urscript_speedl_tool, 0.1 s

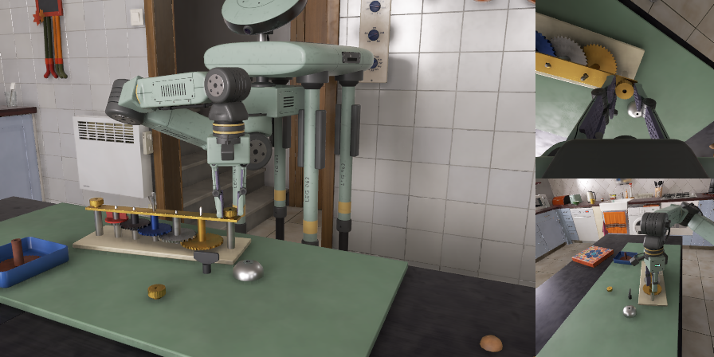R -78 279 908, 0 100 0, 100 0 4, 28. Base. Camera 395, 0 24 97, 100 0 0

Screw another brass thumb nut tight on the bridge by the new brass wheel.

speedl(in_tool([0.000, 0.000, 0.000, 0.00, 0.01, 2.11]), a=5)
rq_move(206)
set_base([0.000, 0.000, 0.00])
